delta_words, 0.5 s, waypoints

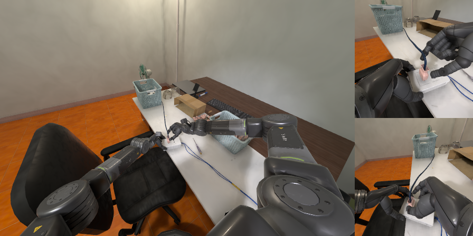R -37 549 507, -66 73 -18, -28 -2 96, 24, tips 15 20 124, 15 74 125, 6 44 71, -10 41 63, -21 39 56. L -71 614 495, 58 80 14, 24 0 -97, 65, tips 16 -8 124, 22 -87 126, 4 -88 125, -12 -85 122, -27 -84 109. Camera 646, 1 63 78, 100 -2 0

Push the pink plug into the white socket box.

R left 1 up 4 tipright 1 close 2t500504500i500497500m500500503r500499503l500500503 L down 2 near 1 tipaway 0 close 15t499474497i499515499m500507500r501503500
